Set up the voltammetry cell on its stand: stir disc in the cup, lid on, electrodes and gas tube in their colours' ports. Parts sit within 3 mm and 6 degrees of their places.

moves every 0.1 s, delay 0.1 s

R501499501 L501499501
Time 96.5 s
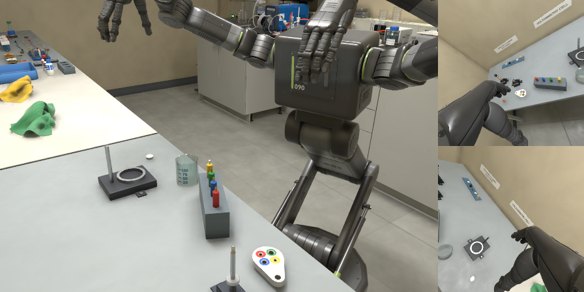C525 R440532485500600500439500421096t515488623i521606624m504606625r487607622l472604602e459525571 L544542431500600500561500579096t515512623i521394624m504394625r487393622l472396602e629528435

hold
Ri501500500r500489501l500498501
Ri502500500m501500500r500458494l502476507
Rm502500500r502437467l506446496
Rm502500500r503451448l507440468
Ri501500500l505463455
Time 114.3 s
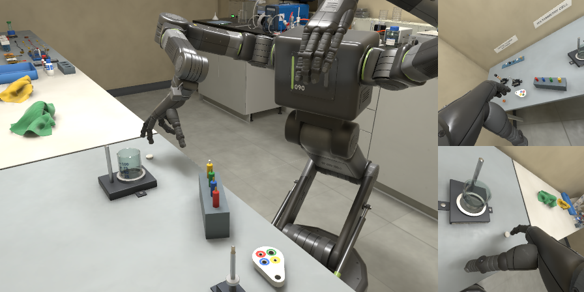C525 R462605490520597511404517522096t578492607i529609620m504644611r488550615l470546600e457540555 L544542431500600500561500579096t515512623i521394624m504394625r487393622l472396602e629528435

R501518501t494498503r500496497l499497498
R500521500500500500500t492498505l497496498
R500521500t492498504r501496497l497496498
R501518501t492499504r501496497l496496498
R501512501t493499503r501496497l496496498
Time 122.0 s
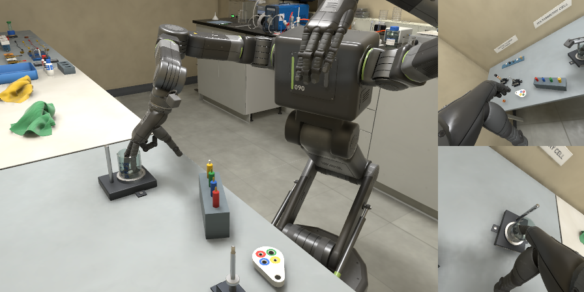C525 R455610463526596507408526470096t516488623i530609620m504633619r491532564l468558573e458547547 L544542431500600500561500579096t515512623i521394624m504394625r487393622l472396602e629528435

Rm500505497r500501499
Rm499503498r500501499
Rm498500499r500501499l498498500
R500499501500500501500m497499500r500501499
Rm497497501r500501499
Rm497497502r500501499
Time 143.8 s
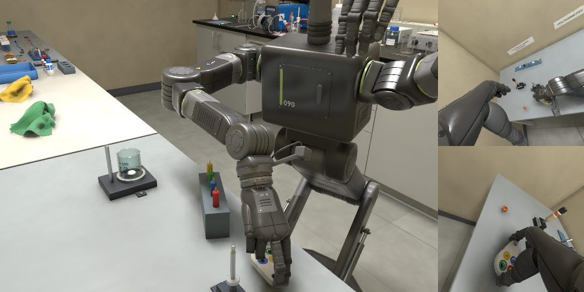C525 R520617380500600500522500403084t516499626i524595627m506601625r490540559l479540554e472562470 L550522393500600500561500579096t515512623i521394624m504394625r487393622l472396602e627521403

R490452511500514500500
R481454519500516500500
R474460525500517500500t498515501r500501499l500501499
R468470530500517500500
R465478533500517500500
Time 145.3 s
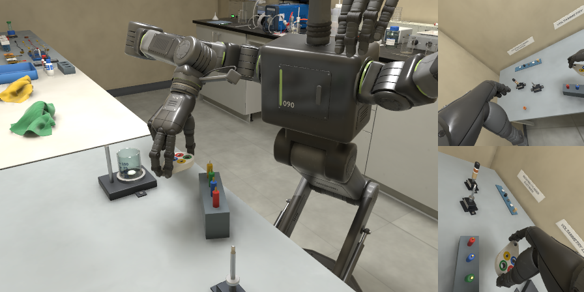C525 R470587424500600500448500414084t515498625i524594627m506601625r490543556l478541551e441541516 L550522393500600500561500579096t515512623i521394624m504394625r487393622l472396602e627521402

R461495537500513500500
R461495537500513501500
R461495536501514501500e496500536
R462496535501515500500
R464498534501515500500
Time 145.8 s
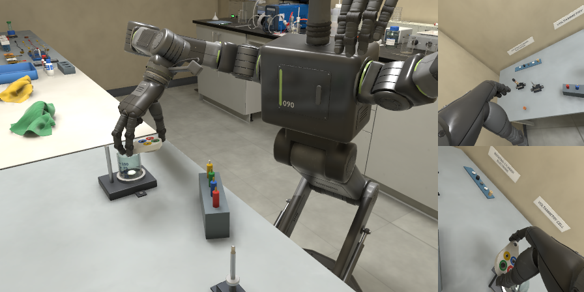C525 R451585440500600499431500428084t516498625i523594627m506601625r490543556l478541551e437542532 L550522394500600500561500579096t515512623i521394624m504394625r487393622l472396602e627521402

R466500532500515500500
R472504526500511500500
R481507519500507500500t499516502
R491505511
R497501504
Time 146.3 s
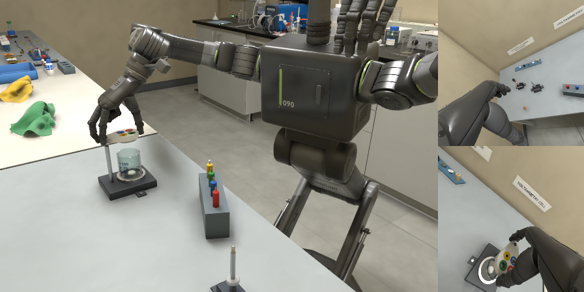C525 R435587454501600500417500445084t516498625i523594627m506600625r490543556l478541551e437546545 L550522394500600500561500579096t515512623i521394624m504394625r487393622l472396602e627521402

hold
hold
hold
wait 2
R502498500
Rt498516501
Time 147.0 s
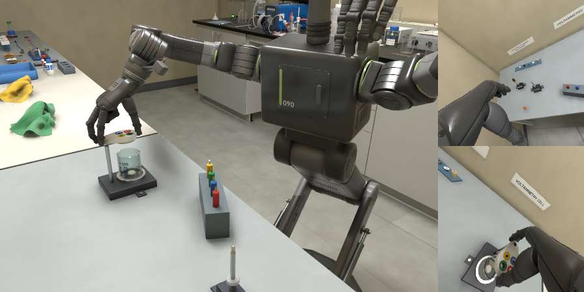C525 R434588455500600500416500445084t515498625i523594627m506600625r490543556l478541551e437546546 L550522394500600500561500579096t515512623i521394624m504394625r487393622l472396602e627521402

hold
hold
hold
R502499500501499501500
R504501499501497503500
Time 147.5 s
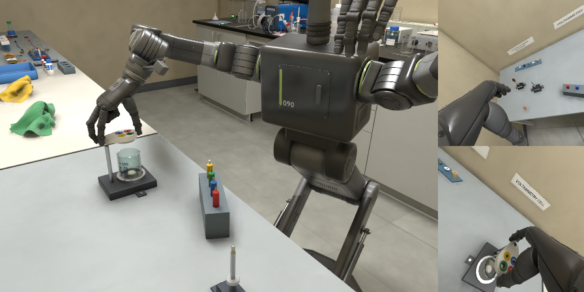C525 R434588455500600500416500445084t514498625i523594627m506600625r490543556l478541551e437546546 L550522394500600500561500579096t515512623i521394624m504394625r487393622l472396602e627521402

R504502498501496503500
R503502498501496502500
R502502499
R501504501
R501505501
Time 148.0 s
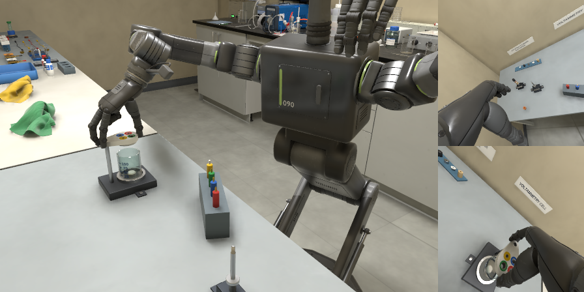C525 R435589454497600502419498441084t514498625i523594627m506600625r490543556l478541551e437546545 L550522394500600500561500579096t515512623i521394624m504394625r487393622l472396602e627521402

R501504501
R501504500
R500504501t501516502m501485501
R501505501
R501505501
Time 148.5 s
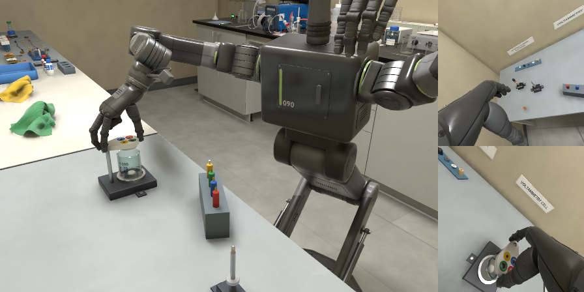C525 R435592454497600501419498441084t515497625i523593627m506600626r490543556l478541551e436548545 L550522394500600500561500579096t515512623i521394624m504394625r487393622l472396602e627521402

R501505500
R500504500
R501504501
R501504501
R501504500
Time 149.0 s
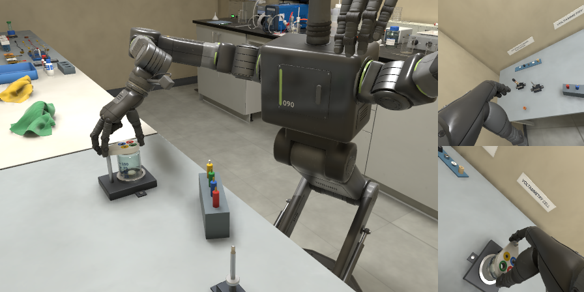C525 R435595454497600501419498441084t515497625i523593627m506600626r490543556l478541551e436549545 L550522394500600500561500579096t515512623i521394624m504394625r487393622l472396602e627521402

R501504500
R501504501
R501504501
R501503501
hold
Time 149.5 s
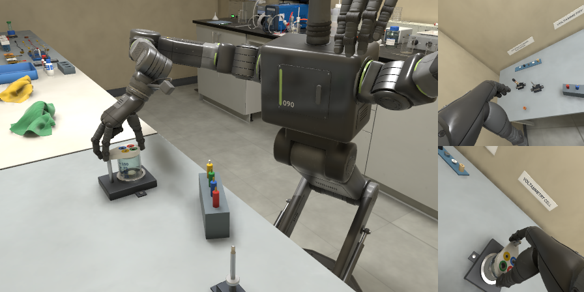C525 R435598454497600501419498441084t515497625i523593627m506600626r490543556l478541551e436550545 L550522394500600500561500579096t515512623i521394624m504394625r487393622l472396602e627521402

R500498501t499516502i500499501
hold
R500499500
hold
hold
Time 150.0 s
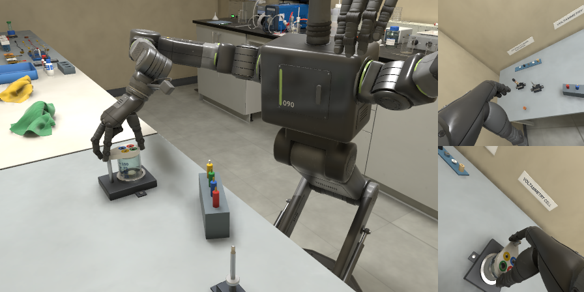C525 R435598454497600501419498441085t515497625i523594628m506600626r490543556l478541551e436550545 L550522394500600500561500579096t515512623i521394624m504394625r487393622l472396602e627521402

hold
Rt499509501m500492500
R501498501t500501500i500499500m500499500
Rt500499500i500501500m500501500
R501497501t500499500i500502499m500502500
Rt500499500m500502500
R501495500t500499499m500503500
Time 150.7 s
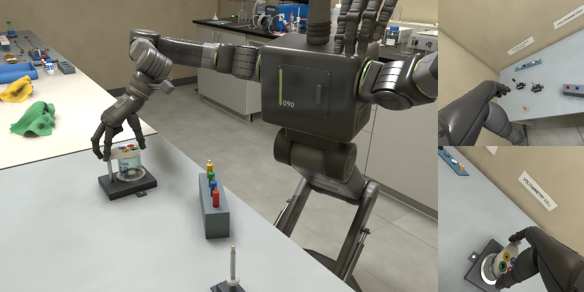C525 R435597454497600501419498441088t515494625i523594628m506601626r490543556l478541551e436550545 L550522394500600500561500579096t515512623i521394624m504394625r487393622l472396602e627521402

R501488500i500503499
R501480501t500499500i500505499
R501477501t500497500m500501500r500500501l500500501
R501480501t500497500i500509498m500501500r500499503l500499504
R501487501t500497499i500508498m500502500r500497505l500499503
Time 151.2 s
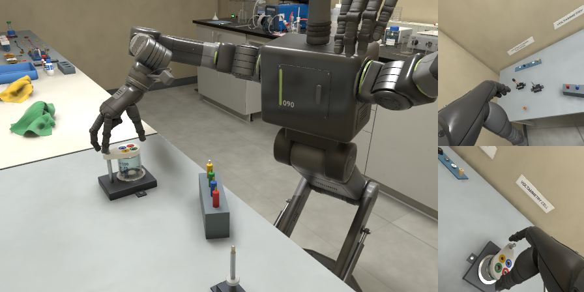C525 R435591454497600501419498441093t515492624i523596627m506604626r490543556l478541551e436547545 L550522394500600500561500579096t515512623i521394624m504394625r487393622l472396602e627521402

R500495501t500497499i500507498r500498506l501498505
Rm500501499l501500503
Ri500502499l500501503
Rr500500502l500500502
Ri500502499m500499500
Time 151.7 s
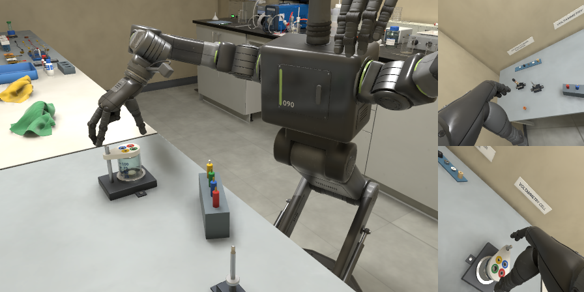C525 R435588454497600501419498441096t515488623i523604625m506606625r490540563l478540557e437546545 L550522394500600500561500579096t515512623i521394624m504394625r487393622l472396602e627521402

Ri498504499m499485500
Ri495504498m499453485r500500501
Ri493503498m499446465r500500501
Rm501461454r500500502l501500501
Rm500484467
